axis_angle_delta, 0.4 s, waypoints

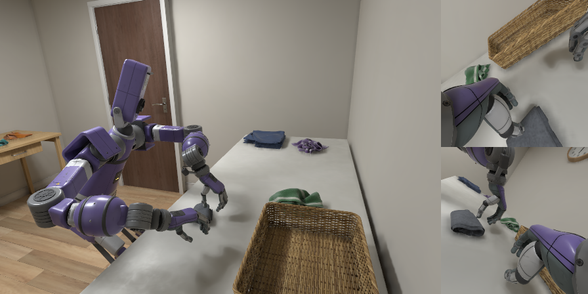R 557 -343 853, 29 29 -91, 64 64 41, 36, tips 15 21 125, 21 72 125, 4 73 125, -13 73 121. L 560 -145 842, -17 0 -99, -99 2 17, 38, tips 16 -20 124, 21 -73 125, 4 -73 125, -13 -74 122. Base. Camera 838 -1069 1393, -23 93 -30, 97 23 -5

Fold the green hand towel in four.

right position: 0.0 0.0 0.0; gripper: 3.7; thumb: 0.0 0.0 0.0; ring: 0.0 0.0 0.0
left position: -1.4 2.9 4.7; rotation: -0.05 -0.92 -0.38 14.8; thumb: 0.0 0.0 0.0; index: 0.0 0.0 0.0; middle: 0.0 0.0 0.0; ring: 0.0 0.0 0.0
base: 0.0 0.0 0.0
